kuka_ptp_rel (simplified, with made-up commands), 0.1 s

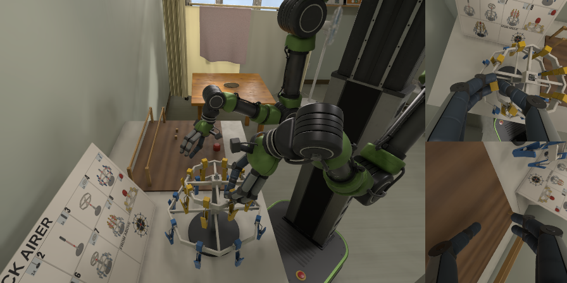R joints 25 -11 126 -2 -104 -41, 467 -340 87, 74 10 -67, 63 28 73, 51, tips 0 -35 145, 12 34 147, -12 34 147. L joints -12 25 112 51 -113 92, 590 16 260, 44 -23 -87, -50 -87 -2, 3, tips 0 10 145, 12 -8 147, -12 -12 146. Torso joints 610. Base. Camera 869 262 662, -53 -61 -58, -77 64 3

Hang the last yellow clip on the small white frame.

R: PTP_REL {A1 -0.43, A2 -0.75, A3 0.66, A4 -3.29, A5 0.20, A6 -6.42}
R: GRIP(51.6)
L: GRIP(0.0)
